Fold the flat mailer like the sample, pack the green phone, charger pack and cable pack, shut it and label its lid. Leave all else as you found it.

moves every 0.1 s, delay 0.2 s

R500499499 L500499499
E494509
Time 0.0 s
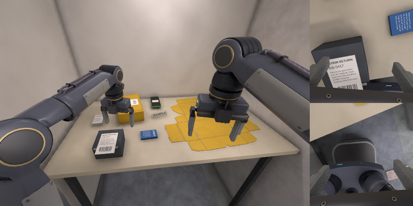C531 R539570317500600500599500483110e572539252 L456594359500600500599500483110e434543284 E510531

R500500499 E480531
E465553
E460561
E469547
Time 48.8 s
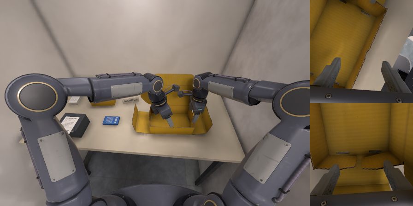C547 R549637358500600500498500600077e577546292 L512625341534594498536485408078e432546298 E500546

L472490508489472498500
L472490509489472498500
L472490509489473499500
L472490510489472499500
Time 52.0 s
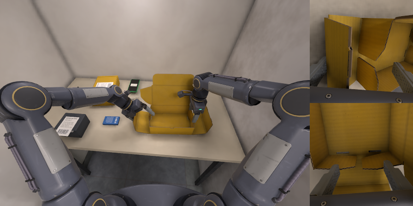C547 R549637358500600501499499600077e577546291 L484643357562579499579438499110e416555300 E500546

L518477499500500493500
L522479499500500492500
L525485498500500494500
L526491498
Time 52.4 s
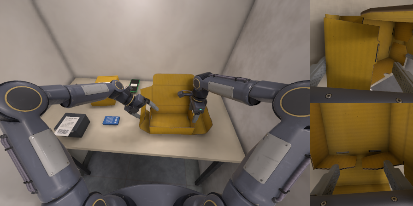C547 R549637358500600501499499600077e577546292 L491633357568574499574432499110e416553298 E500546

L517495499
hold
L500500499500500499500
L500500499500500499488
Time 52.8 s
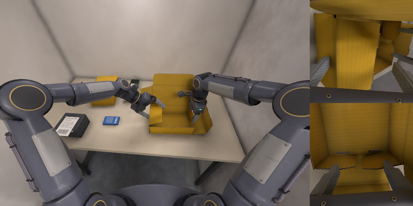C547 R549637358500600501499499600077e577546292 L499630357570571499571430499110e419552300 E500546

hold
hold
hold
hold
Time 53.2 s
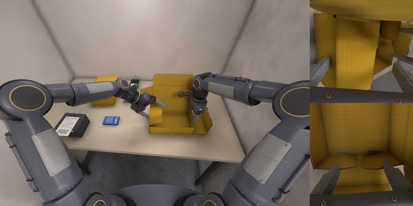C547 R549637358500600501499499600077e577546292 L499630357570571499571430499105e418552300 E500546

hold
L502500499500500499487
L500501499
L501503499500501499487
L499505499
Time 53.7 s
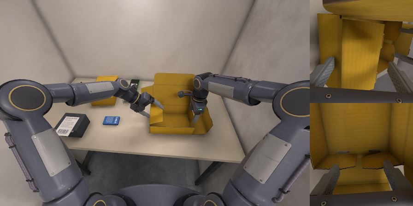C547 R549637358501600501499499600077e577546292 L498630357570572499572430499087e418552299 E500546

L500505499500500498487
L499505499
L500504499500500499487
L499505499500500502500
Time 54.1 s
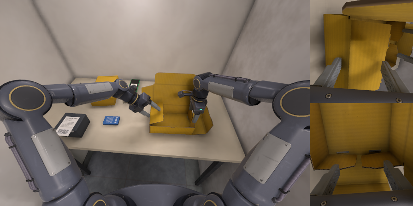C547 R549637358500600501499499600077e577546292 L496632357570572499572430499063e418553300 E500546

L501506498500500505491
L501507498500500508500
L501507498500501511500
L501506498500501513500
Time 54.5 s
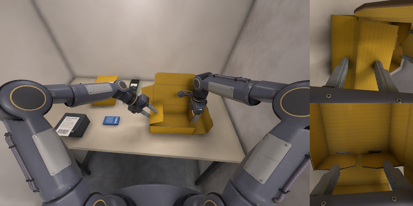C547 R549637358500600501499499600077e577546292 L494634357567574499574433499043e418553300 E500546

L500505499501500514500
L501504499501500516500
L501505499500500517500
L502506499500500518500
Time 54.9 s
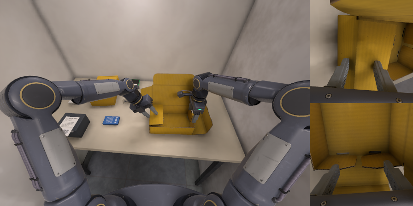C547 R548637358500600501499499600077e577546292 L494637357551586499586449498042e426549299 E500546

L501507499501500519500
L501508500501500519500
L501510499501499518500
L501510500506499516500
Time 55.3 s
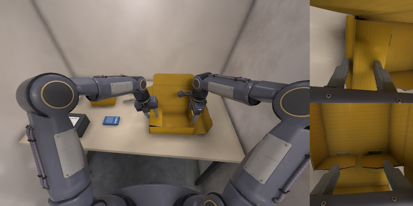C547 R548637358500600501499499600077e577546292 L494639357527596499596473498042e439547300 E500546

L501510500512499514500
L500510501516499508500
L500509502518500502497
L499507503518500500500
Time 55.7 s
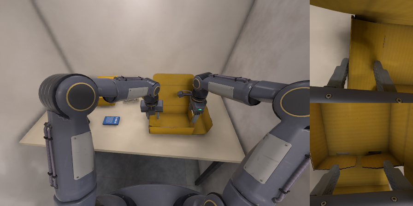C547 R548637358500600501499499600077e577546292 L494643357502600508600498499043e451545299 E500546

L499506504518500500505
L500505506518500500500
L500503507516500499510
L499501507514500500500
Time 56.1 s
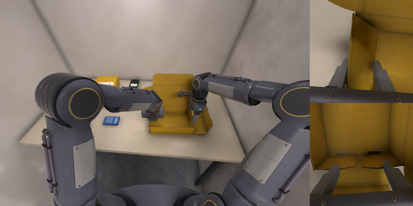C547 R548637358500600501499499600077e577546292 L494647359500594535600500499038e457541291 E500546

L498500507512500500490
L496499505507500500484
L493499502502500500460
L492498500500500500460
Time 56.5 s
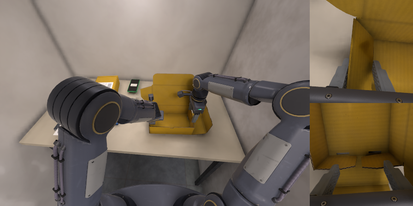C547 R548637358499600501499499600077e577546292 L494648362501584554600500498044e469540284 E500546

L490497500500499501466
hold
hold
hold
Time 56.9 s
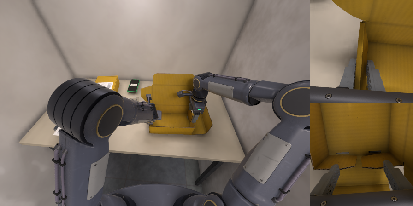C547 R548637358500600501499499600077e577546292 L491647363502583556600500498014e469539283 E500546

hold
hold
hold
hold
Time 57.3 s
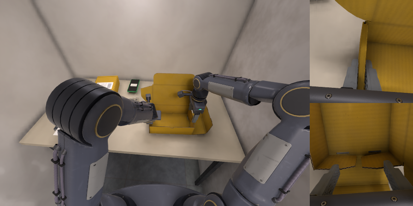C547 R548637358500600501499499600077e577546292 L491647363501583556600500498010e469539283 E500546

hold
hold
hold
hold
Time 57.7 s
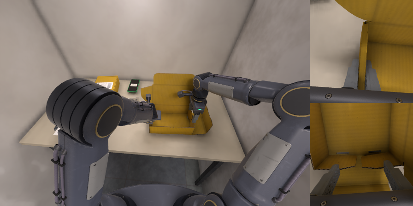C547 R548637358500600501499499600077e577546292 L491647363501583556600500498009e469539283 E500546

hold
hold
hold
R501486495
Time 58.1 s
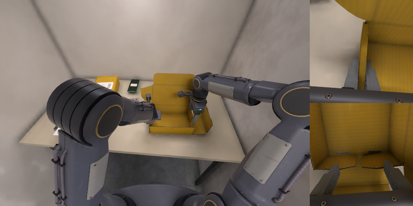C547 R549637358500600501499499600077e577546292 L491647363500583556600501498009e469539283 E500546

R501463495499502500533
R499459496498510503500
R499476495495520506500 L498499498
R500488497493526507500 L492500499
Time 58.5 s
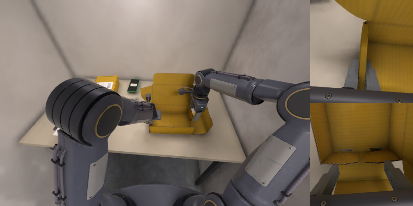C547 R549630356500600500500500600078e576544288 L490647362500583556600501498009e468539282 E500546

R499492497492529507500 L486500500
R498493496492529507500 L483501500
R499493496493529508500e507502498 L484501499
R499492497493529508500 L488502499
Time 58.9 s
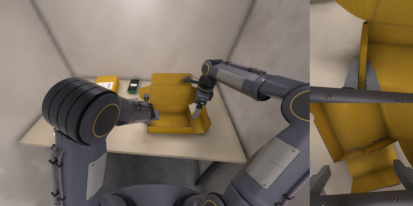C547 R549623355488599492535512593110e577544287 L487647363500583556600501498009e467539282 E500546

R500493497493529508500 L493504499
R499493497493529508500
R499494497493528508500 L497503499
R500494498492528507500
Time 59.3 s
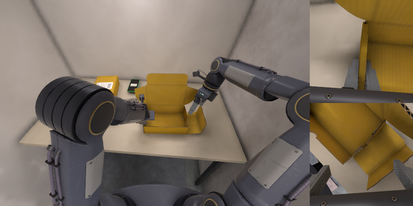C547 R549619354472596490570527567110e579544285 L483648363501583556600500498009e465538283 E500546

R500495499492528507500
R501495500493530508500
R504497500493527509500
R517501502495518513500
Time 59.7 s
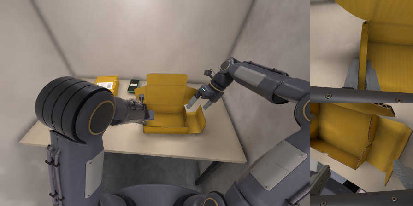C547 R549617354458591494587542527110e580543282 L482648363501583556600500498009e465538283 E500546

R527505505498510516500
R521504504499504511500
hold
R499499499
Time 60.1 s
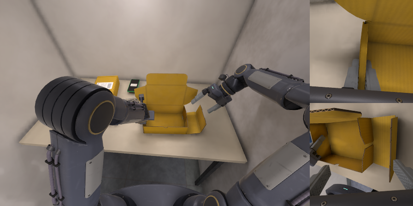C547 R556618355441581502581559498110e584544280 L482648363501583556600500498009e465538283 E500546

hold
hold
hold
hold
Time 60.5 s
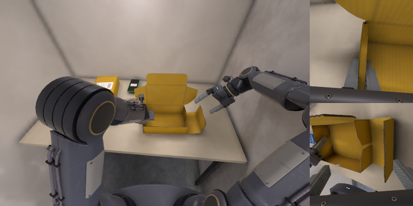C547 R558618355438579502579562497110e586545281 L482648363501583556600500498009e465538283 E500546

R498500499
hold
hold
hold
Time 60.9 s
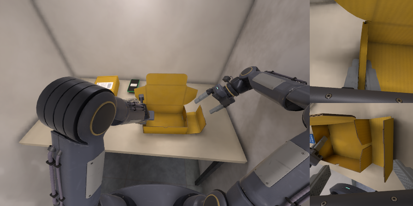C547 R558618355439579502579561497110e585545281 L482648363501583556600500498009e466538283 E500546

R497516501500499500500
R494533502500498500500
R492538502
R490534501
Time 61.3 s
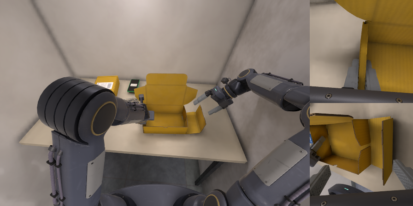C547 R557623356439579501579561498110e586546282 L482648363501583556600500498009e466539283 E500546

R489532500
R489531499
R491524499
R493516500
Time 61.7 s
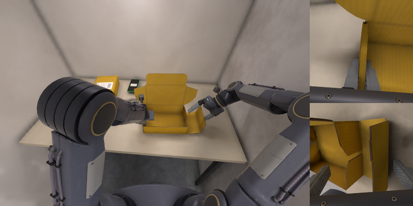C547 R553639356438579501579562499110e587550289 L482648363501583556600500498009e466538282 E500546

R488508499
R482500499
R483491499
R488484500501500501500
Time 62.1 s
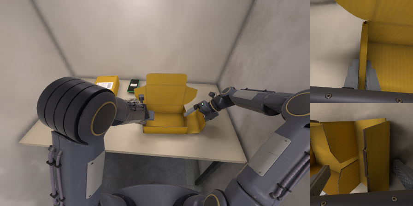C547 R548645356439579501579561498110e588553292 L482648363501583556600500498009e466538282 E500546

R488479500501500503500
R485477500500499505500
R481477500500499507500
R478479499500500508500
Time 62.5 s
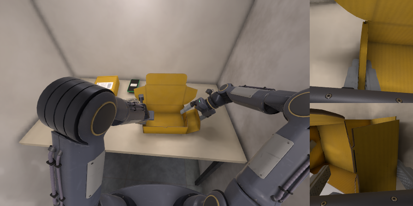C547 R543638357436577501577564499110e586550290 L482648363501583556600500499009e466539283 E500546

R475484499500500506500
R475490499500500503500
R483495499
hold
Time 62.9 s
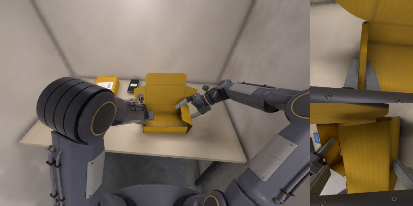C547 R533630357430571501571570499110e585549289 L482648363501582557600500498009e466538282 E500546

hold
R499499500500500501488
hold
hold
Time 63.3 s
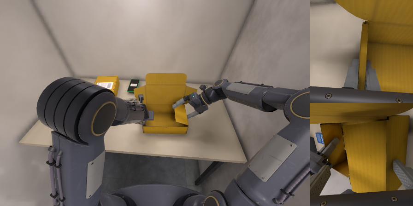C547 R531630356430571501571570499110e584548289 L482648363501582557600500498009e466538282 E500546

hold
hold
hold
R497500499501500501487
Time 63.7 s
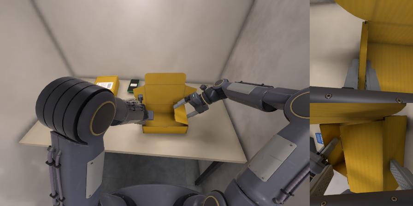C547 R531630357430571501571570499099e584548289 L482648363502582557600499498009e466538282 E500546

R499501499
R498502499500500502486
R500504499
R499503499500499502486
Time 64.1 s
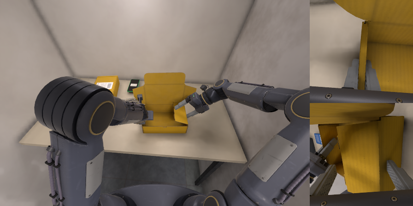C547 R532630357430572501572570499082e584548289 L481648363502582557600498498009e465538283 E500546

R501504499
R499503499500500501486
R500504499500500499500
R498504499500499496490
